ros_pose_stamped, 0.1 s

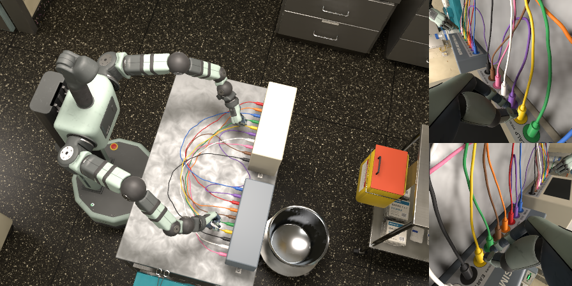R 675 -270 82, 69 -19 -69, 11 98 -17, 0, tips 16 28 106, 15 43 105, 6 37 55, -8 35 50. L 673 233 82, 69 15 -71, -11 99 10, 0, tips 17 -28 106, 15 -44 106, 6 -37 55, -8 -35 50. Base. Camera 718 -692 2026, -7 37 -92, 97 25 2
right_pose: {position: {x: 0.6748, y: -0.2696, z: 0.0819}, orientation: {x: 0.018, y: 0.920, z: -0.099, w: 0.378}}
right_gripper: {position: 0.0000}
right_thumb: {thumb_x: 0.0156, thumb_y: 0.0276, thumb_z: 0.1055}
right_index: {index_x: 0.0149, index_y: 0.0427, index_z: 0.1054}
right_middle: {middle_x: 0.0057, middle_y: 0.0374, middle_z: 0.0553}
right_ring: {ring_x: -0.0082, ring_y: 0.0346, ring_z: 0.0498}
left_pose: {position: {x: 0.6731, y: 0.2331, z: 0.0820}, orientation: {x: -0.031, y: 0.924, z: 0.069, w: 0.376}}
left_gripper: {position: 0.0001}
left_thumb: {thumb_x: 0.0165, thumb_y: -0.0281, thumb_z: 0.1060}
left_index: {index_x: 0.0148, index_y: -0.0445, index_z: 0.1060}
left_middle: {middle_x: 0.0056, middle_y: -0.0373, middle_z: 0.0554}
left_ring: {ring_x: -0.0080, ring_y: -0.0347, ring_z: 0.0496}
base: {forward: 0.0000, left: 0.0000, turn_left: 0.000}

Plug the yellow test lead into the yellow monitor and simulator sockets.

right_pose: {position: {x: 0.6493, y: -0.2648, z: 0.1276}, orientation: {x: 0.112, y: 0.929, z: -0.088, w: 0.341}}
right_gripper: {position: 0.0092}
right_thumb: {thumb_x: 0.0135, thumb_y: 0.0225, thumb_z: 0.1045}
right_index: {index_x: 0.0129, index_y: 0.0543, index_z: 0.1054}
right_middle: {middle_x: 0.0057, middle_y: 0.0369, middle_z: 0.0598}
right_ring: {ring_x: -0.0082, ring_y: 0.0336, ring_z: 0.0533}
left_pose: {position: {x: 0.6475, y: 0.2358, z: 0.1272}, orientation: {x: -0.123, y: 0.930, z: 0.073, w: 0.338}}
left_gripper: {position: 0.0075}
left_thumb: {thumb_x: 0.0140, thumb_y: -0.0236, thumb_z: 0.1050}
left_index: {index_x: 0.0133, index_y: -0.0534, index_z: 0.1059}
left_middle: {middle_x: 0.0056, middle_y: -0.0368, middle_z: 0.0599}
left_ring: {ring_x: -0.0080, ring_y: -0.0337, ring_z: 0.0532}
base: {forward: -0.0007, left: 0.0000, turn_left: 0.000}
